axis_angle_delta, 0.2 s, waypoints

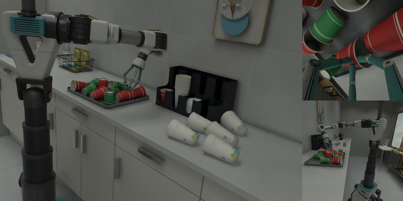R 483 -379 983, -30 35 -89, -38 -89 -23, 7, tips 0 -9 199, 10 6 200, -9 4 199. Base. Camera -1255 -539 1486, 95 0 -31, 3 -100 8

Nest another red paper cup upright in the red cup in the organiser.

position: -0.3 0.3 0.4; rotation: -0.94 -0.32 -0.08 0.1; gripper: 0.0; thumb: 0.0 0.3 -0.1; index: -0.6 -0.4 -0.3; middle: 0.5 -0.2 -0.2
base: 0.0 0.0 0.0
